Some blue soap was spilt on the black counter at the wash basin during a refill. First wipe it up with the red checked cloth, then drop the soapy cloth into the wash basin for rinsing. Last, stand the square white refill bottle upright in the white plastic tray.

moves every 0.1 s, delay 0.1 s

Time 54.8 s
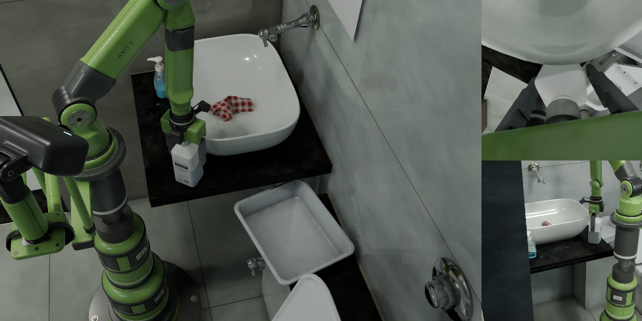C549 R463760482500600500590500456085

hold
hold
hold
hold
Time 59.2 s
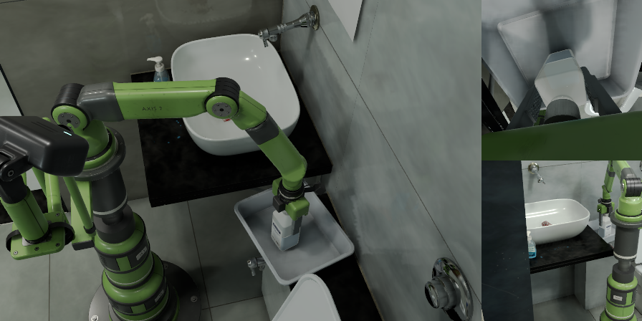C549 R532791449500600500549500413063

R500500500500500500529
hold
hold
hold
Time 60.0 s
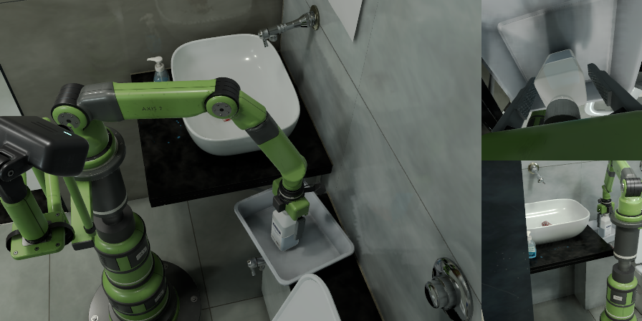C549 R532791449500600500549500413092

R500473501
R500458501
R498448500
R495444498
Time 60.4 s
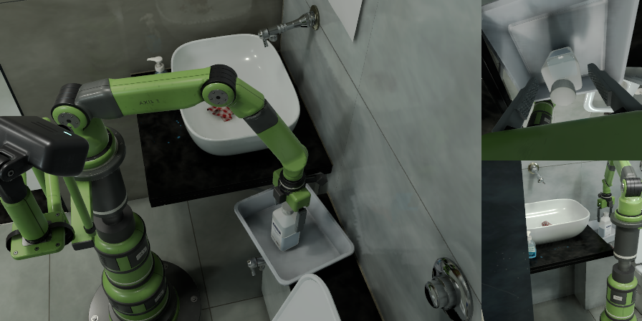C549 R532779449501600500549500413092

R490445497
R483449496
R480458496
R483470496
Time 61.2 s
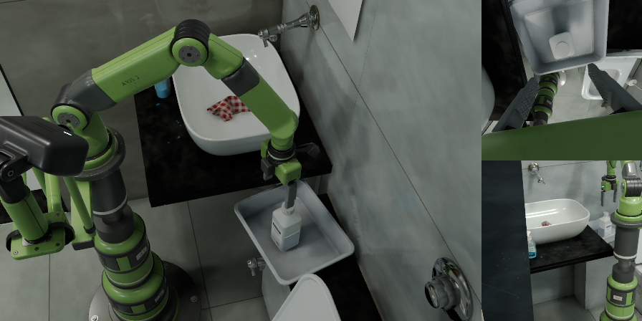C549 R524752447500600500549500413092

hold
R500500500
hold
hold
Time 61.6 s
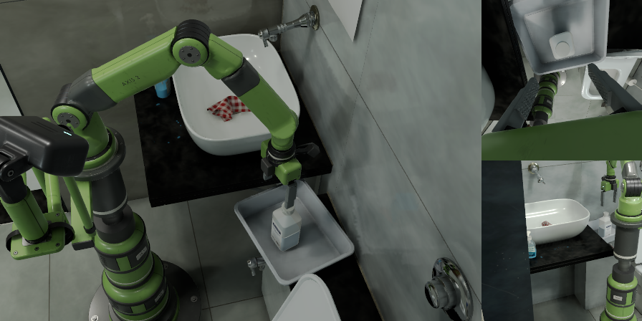C549 R524752447500600500549500413092

hold
hold
hold
hold
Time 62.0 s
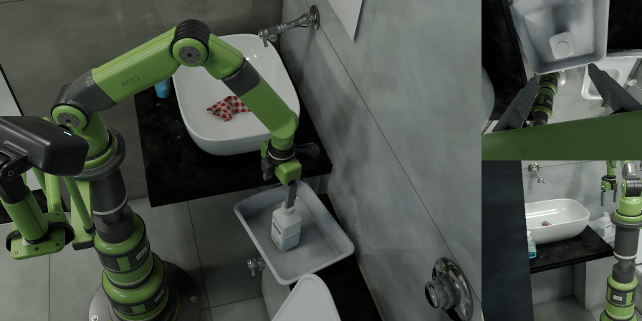C549 R524752447500600500549500413092

hold
hold
hold
hold
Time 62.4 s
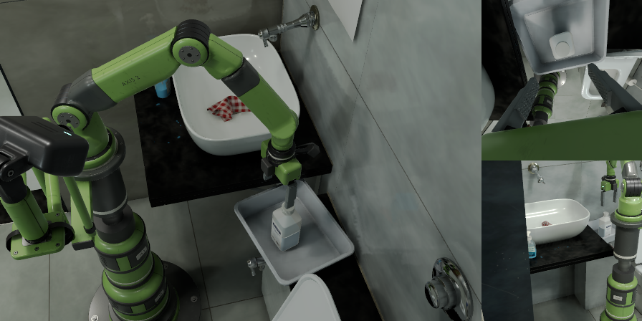C549 R524752447500600500549500413092

hold
hold
hold
hold
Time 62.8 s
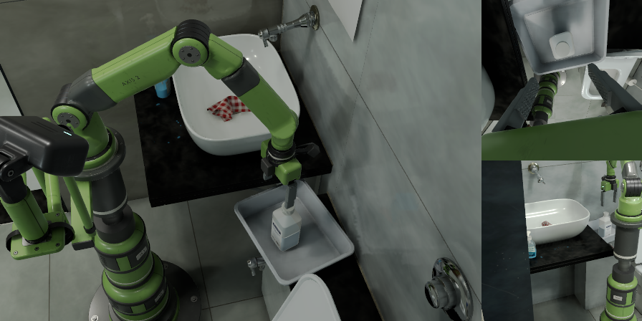C549 R524752447500600500549500413092

done
